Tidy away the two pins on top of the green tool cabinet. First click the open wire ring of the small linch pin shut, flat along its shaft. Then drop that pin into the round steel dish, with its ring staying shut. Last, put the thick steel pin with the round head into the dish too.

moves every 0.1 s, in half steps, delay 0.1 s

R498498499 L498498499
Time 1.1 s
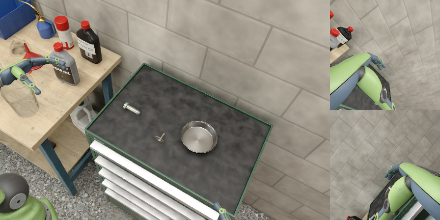C556 R536695294460510591591494541118t515472641i523610644m506610644e472636194 L422676395595501470470488405118t515527641i523390644m506390644e350636302

Lt508495502i500496499m500499500
Lt539471504i501482494m500490500
Lt569432490i502470487m499465495
Lt565397465i503456473m498457490
Lt520385445m498452478
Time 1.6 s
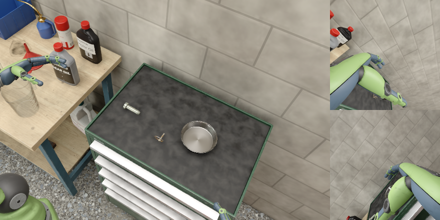C556 R536694294460511591591494541118t515472641i523610644m506610644e472636193 L422676395595501470470488405112t555501644i524373638m506376644e350636302

Lt481413453i502482484m499473484
Lt476458477i501494493m500486488
Lt486489495i501500499
Lt495505509i502509509m500536522
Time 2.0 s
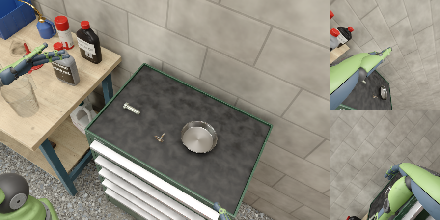C556 R536694294460511591591494541118t515472641i523610644m506610644e472636193 L422676395595501470470488405034t571383587i527340614m504330623e350636302

Lt487513516i502526522m500608518
Lt476519519i502533524m501637466
Lt469519512i502525517m501599427
Lt479513505m501535429
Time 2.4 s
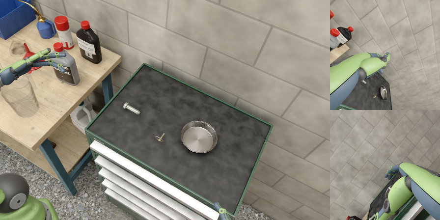C556 R536694294460511591591494541118t515472641i523610644m506610644e472636193 L422676395595501470470488405000t553398606i529368637m505458621e350636302

Lt490506500i500510505
Lt497504502i499507503m500498490
Lt498502502m500499497
L501500498t498501500m500500498
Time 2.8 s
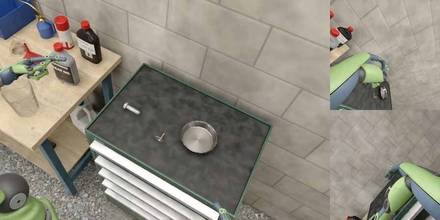C556 R536694294460511591591494541118t515472641i523610644m506610644e472636193 L422676395595501470470488405000t537408608i530380643m505470569e350636302

L509506501499502502500
L522514502495504504500e497498517
L539524504490508508500e495498532
L558536504486510512500e493498543
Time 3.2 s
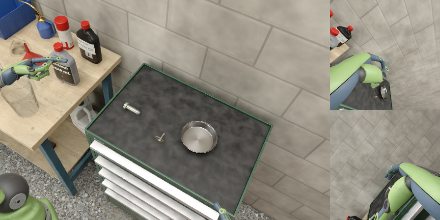C556 R536694294460511591591494541118t515472641i523610644m506610644e472636194 L425678395595502468469486406000t535409608i530381644m505470567e350636305

L576546501485512517500e495498555
L591554495483516520500e499496564
L604560489484518523500e503496574
L613566481485518529500e511496581
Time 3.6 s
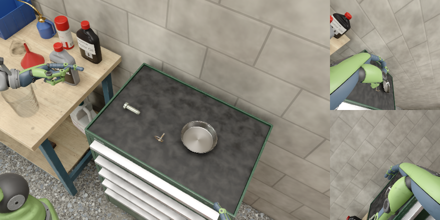C556 R536694294460511591591494541118t515472641i523610644m506610644e472636193 L438687395591508460463474411000t535409608i530381644m505470567e349636316

L622568470489518531500e517496582
L625568457492520530500e523496583
L626568447496520530500e532496584
L624564436499520530500e539496579
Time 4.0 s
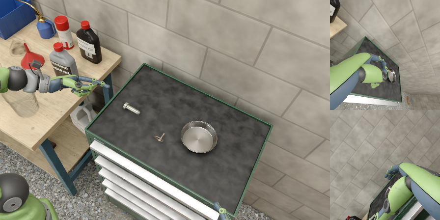C556 R536694294460511591591494541118t515472641i523610644m506610644e472636193 L457698390584518450459462417000t535409608i530381644m505470567e352635327

L619558428504518528500e545494573
L611552422508518526500e550494564
L602544418511516520500e553494556
L593536418513516517500e551496547
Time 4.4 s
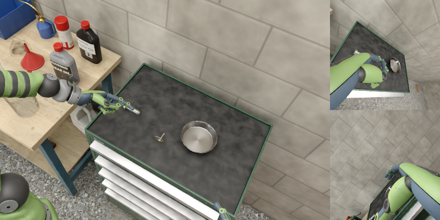C556 R536694294460511591591494541118t515472641i523610644m506610644e472636193 L480711376572534439456455422000t535409608i530381644m505470567e362634343

L580528419513514513500e549496538
L570522425514512511500e547496530
L556516433512510507500e541496522
L544510445511508504500e534496518
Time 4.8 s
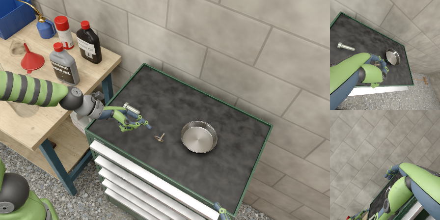C556 R536695294460511591591494541118t515472641i523610644m506610644e472636193 L494717363563545437453457423000t535409608i530381644m505470567e370633349

L530506457508506502500
L518502473
L506500485
L501498494
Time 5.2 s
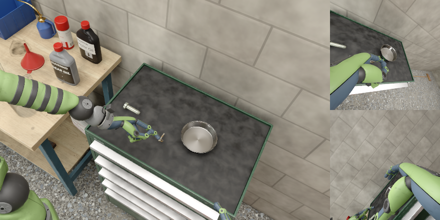C556 R536694294460511591591494541118t515472641i523610644m506610644e472636193 L500719356560549437451460423000t535409608i530381644m505470567e374633351

hold
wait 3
L497498498
L495496497
hold
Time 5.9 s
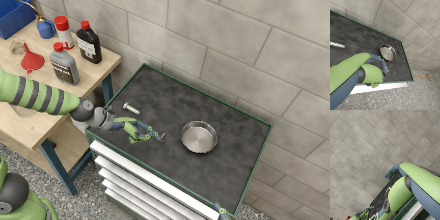C556 R536695294460511591591494541118t515472641i523610644m506610644e472636193 L500719355560549437451460423000t535409608i530381644m505470567e374633351

hold
hold
L499500497503498499500
L501502498503492499500
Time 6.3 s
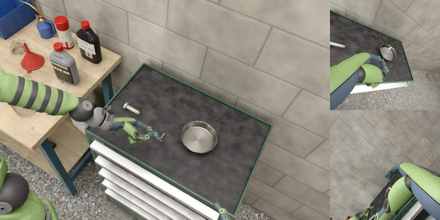C556 R536694294460511591591494541118t515472641i523610644m506610644e472636193 L500718355560549437451460422000t535409608i530381644m505470567e373633351

L503506495504482500500
L505510491506474501500
L509512489509466501500
L511514486511460502500
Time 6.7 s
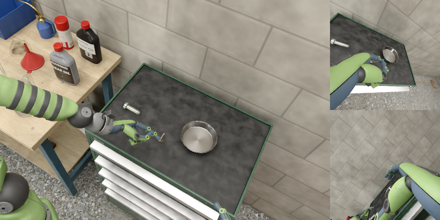C556 R536694294460511591591494541118t515472641i523610644m506610644e472636193 L501720355566551445460462417000t535409608i530381644m505470567e373632349

L513516487511458502500
L513516487511456502500
L513516487511456502500
L513516487511456502500
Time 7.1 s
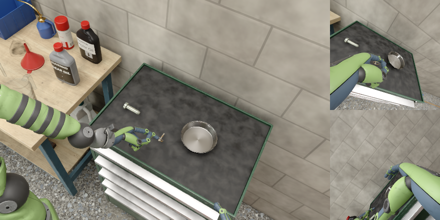C556 R536695294460511591591494541118t515472641i523610644m506610644e472636194 L504723354578555470487468406000t535409608i530381644m505470567e380630346

L512518484512456503500
L511518486511456502500
L514518485511456502500
L515516486511456502500
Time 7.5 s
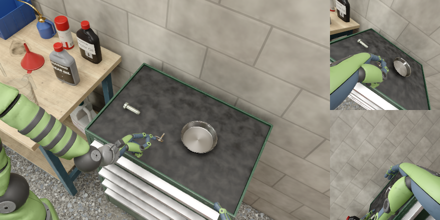C556 R536695294460511591591494541118t515472641i523610644m506610644e472636193 L507727353582557496513474404000t535409608i530381644m505470567e394630349

L517518487512458503500
L517516487511458502500
L517518487511456502500e628528511
L518516485511456502500
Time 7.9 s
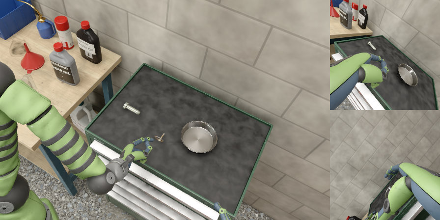C556 R536695294460511591591494541118t515472641i523610644m506610644e472635193 L510730352580558518535480408000t535409608i530381644m505470567e410631352

L517518487511456502500
L519518488512456503500
L519518488512456503500
L520520486511458502500
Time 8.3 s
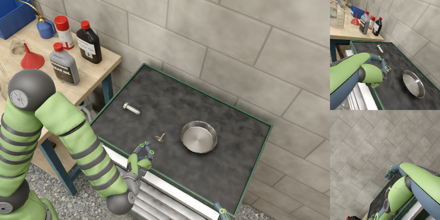C556 R536694294460511591591494541118t515472641i523610644m506610644e472635193 L513734351569557545561487422000t535409608i530381644m505470567e437639350

L519518488511462502500
L515516490509466501500
L511510493507474500500
L508506495505482499500
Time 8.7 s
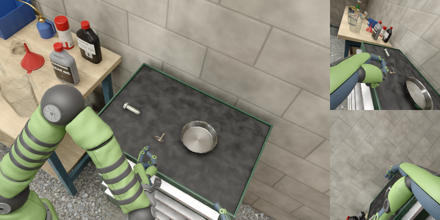C556 R536695294460510591591494541118t515472641i523610644m506610644e472635193 L516736350557554562577492436000t535409608i530381644m505470567e451646346

hold
hold
hold
L504506509500500500500
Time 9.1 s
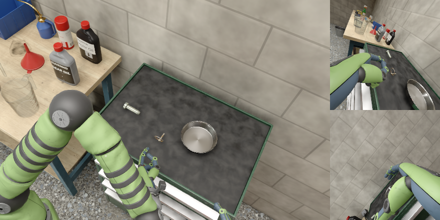C556 R536694294460510591591494541118t515472641i523610644m506610644e472635193 L516737350555553565579493439000t535409608i530381644m505470567e454648345

L512516523500498500500
L524530542
L532540556500498500500
L535544562500498500500
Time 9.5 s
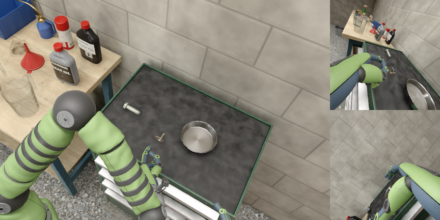C556 R536695294460510591591494541118t515472641i523610644m506610644e472635193 L519740355554553565580493440000t535409608i530381644m505470567e455649346

L534544560
L529538554
L525532545e516528524
L517524538
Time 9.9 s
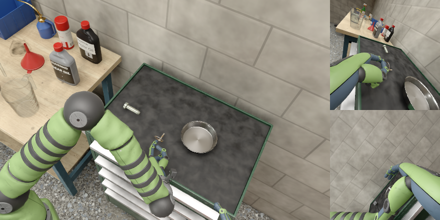C556 R536695294460510591591494541118t515472641i523610644m506610644e472635193 L526749366553553566580493441000t535409608i530381644m505470567e460656351

L515520530497500501500
R498498499 L513516526
L514516524497500501500
L510514522496500502500
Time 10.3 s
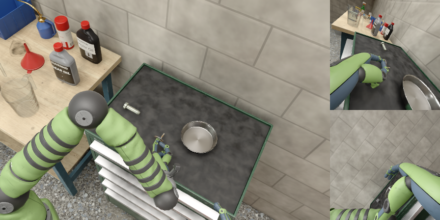C556 R536694294460511591591494541118t515472641i523610644m506610644e472636193 L528752372553554565581493441000t535409608i530381644m505470567e462659354

L509514519492500505500
L505512512486500508500
L503508506480500511500
L501498505474500513500
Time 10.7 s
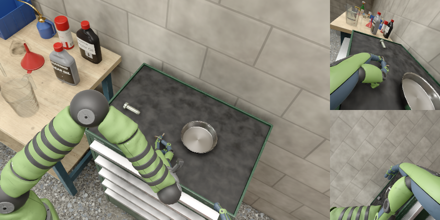C556 R536695294460510591591494541118t515472641i523610644m506610644e472636193 L530755374550561561581492442000t535409608i529381644m505470567e461659356

L500492504473500514500
L500490504472500516500
L501492503472500516500
L501490505472500516500i499501500
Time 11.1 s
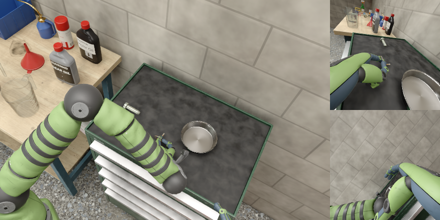C556 R536695294460510591591494541118t515472641i523610644m506610644e472636193 L530755374543575550582490444000t535409608i531381644m505470567e457657359

L501490505471500513500
L503492506471500513500
L503492506470500515500
L503494506470502515500i497501500
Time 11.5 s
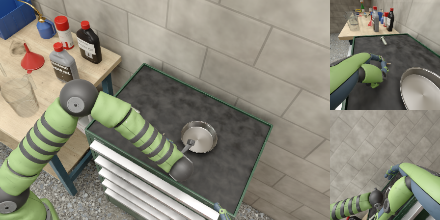C556 R536695294460510591591494541118t515472641i523610644m506610644e472636193 L530754374536586537583489446000t535409608i532381643m505470567e454657362

L502494508470502515500
L500494507470500515500i496501501
L502494508470500515500i496502501
L502494508470500515500
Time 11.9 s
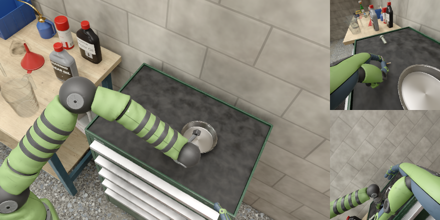C556 R536695294460511591591494541118t515472641i523610644m506610644e472636193 L530753375528593524584488447000t535409608i530381643m505470567e453658365

L502494508470500515500i497501501
L503494506470498515500
L503494506471498513500i499500501
L502496508471500513500
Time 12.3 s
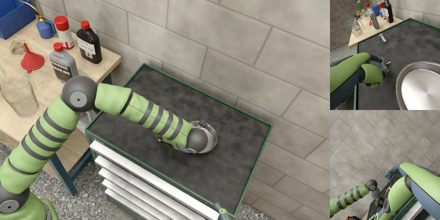C556 R536695294460511591591494541118t515472641i523610644m506610644e472636193 L531752376518598505585487450000t535409608i529381644m505470567e454662369

L502496508473500514500
L501498505477500512500i500499499
L501500503483498509500
hold
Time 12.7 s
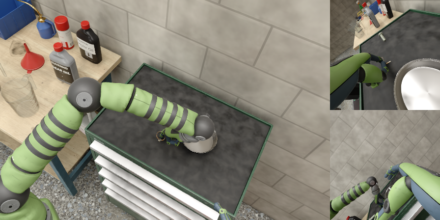C556 R536695294460511591591494541118t515472641i523610644m506610644e472636193 L531751376511599492586486451000t535409608i529381644m505470567e456665371

Li499500500
L497500498498500499500
Li499501500
hold
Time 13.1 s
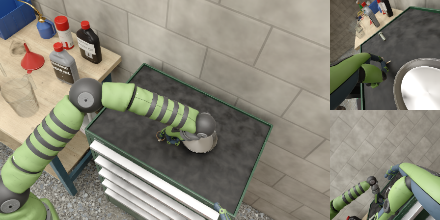C556 R536695294460511591591494541118t515472641i523610644m506610644e472636193 L531751376510599489586486452000t535409608i529381644m505470567e456666371

hold
L495498497504502498500
L492492493506508497500
L487482487508518495500
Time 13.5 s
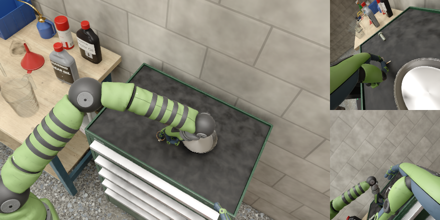C556 R536695294460511591591494541118t515472641i523610644m506610644e472636193 L531751376511599491585486450000t535409608i529382643m505470567e456665371

L481472484508526495500
L477462484505534496500i501500500
L475460483503540499500
L475462483500544500500
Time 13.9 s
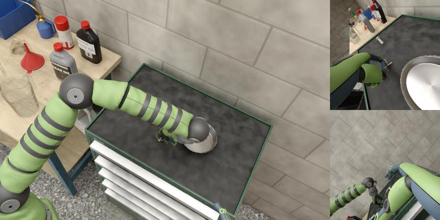C556 R536694294460510591591494541118t515472641i523610644m506610644e472636193 L527746373511599492574486434000t535409608i529382643m505470567e449659370

L474466485497544501500
L473472491497544501500
L473478495495544501500
L471484502495544501500
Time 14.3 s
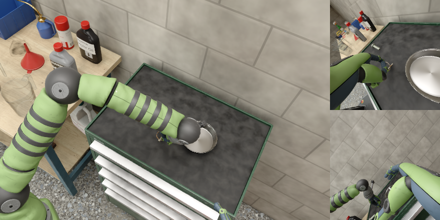C556 R536695294460510591591494541118t515472641i523610644m506610644e472636193 L524741371508599488556486419000t535409608i530382643m505470567e444654369

L471486502493544500500
L471484502493544500500
L471484502493544500500
L471486502493544500500
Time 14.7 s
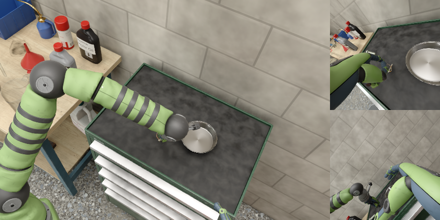C556 R536695294460511591591494541118t515472641i523610644m506610644e472636193 L518738371503598482529482406000t535409608i530382643m505470567e433648370

L471486502495544501500
L471486502495544501500
L472486500493544500500e452482502
L472486500493544500500
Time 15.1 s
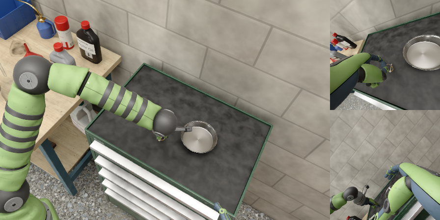C556 R536695294460511591591494541118t515472641i523610644m506610644e472636193 L513736372497598478503478402000t535409608i530382643m505470567e424644370

L472486500493544500500
L472486500493542500500
L474486501493538500500
L479488499496530500500
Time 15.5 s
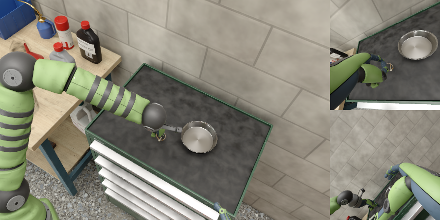C556 R536695294460511591591494541118t515472641i523610644m506610644e472636193 L508734371490596475478474406000t535409608i530382643m505470567e416641369

L486490501497522501500
L491496499498512499500
hold
hold
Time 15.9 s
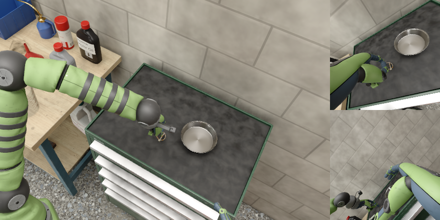C556 R536695294460511591591494541118t515472641i523610644m506610644e472636193 L506733372488596475469473409000t535409608i530382643m505470567e413639367

L498498499500500500500
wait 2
Lt500509511i499501501m500501506
Lt497535530i497504501m500499528
Lt489576539i495506500m500468564
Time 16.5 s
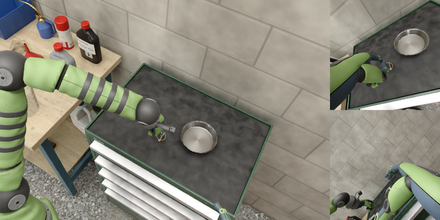C556 R536695294460511591591494541118t515472641i523610644m506610644e472636193 L506733372488596475469473409000t535418620i528383644m505472576e413639367

Lt484597525i495507499m500434567
Lt484576508i497504500m501424545
Lt490546495m501448514
Lt495523493i499500500m501475501
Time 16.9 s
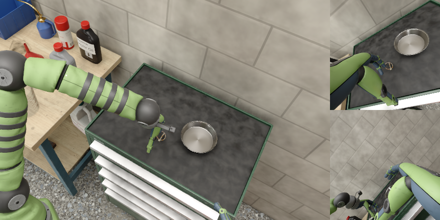C556 R536695294460511591591494541118t515472641i523610644m506610644e472636193 L506733372488596475469473409106t518515645i524389644m506398644e413640367

Lt498513496
hold
Lt499496501i500503500m500503500
L500498500497502501500t499490502i500509500m500510500
